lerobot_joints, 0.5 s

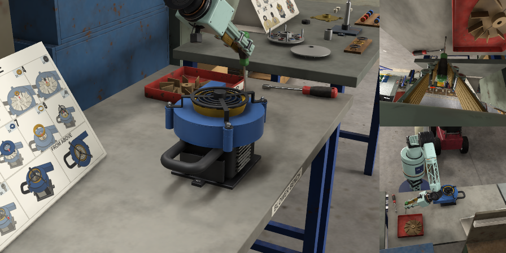R joints 20 49 95 -49 73 -33, 625 -472 163, -57 -56 -60, 70 -71 0, 31. Torso joints 104. Base. Camera 817 1106 603, -3 -92 -40, -100 3 0
{"j1.pos": 19.7, "j2.pos": 49.4, "j3.pos": 94.6, "j4.pos": -48.9, "j5.pos": 73.5, "j6.pos": -33.4, "grip.pos": 18, "t1.pos": 103.7, "forward.pos": 0.0, "left.pos": 0.0, "turn_left.pos": 0.0}

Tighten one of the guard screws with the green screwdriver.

{"j1.pos": 25.8, "j2.pos": 42.2, "j3.pos": 98.6, "j4.pos": -36.5, "j5.pos": 57.3, "j6.pos": -45.0, "grip.pos": 0, "t1.pos": 103.3, "forward.pos": 0.0, "left.pos": 0.1, "turn_left.pos": 0.0}
